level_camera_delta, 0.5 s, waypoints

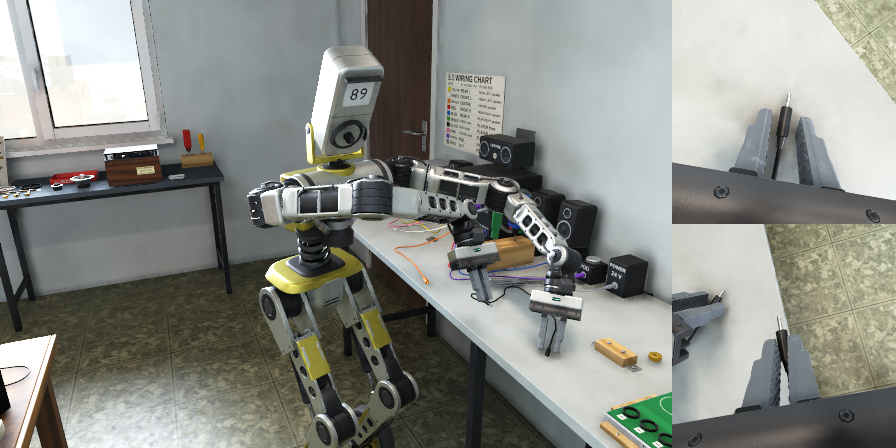R 329 579 1119, 17 82 -55, -96 0 -30, 9. L 467 681 1054, -28 82 -50, -87 0 49, 23. Base. Camera 698, -1 33 95, 100 4 0

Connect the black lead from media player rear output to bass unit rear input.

R500500500500500500491 L500502500500500500477
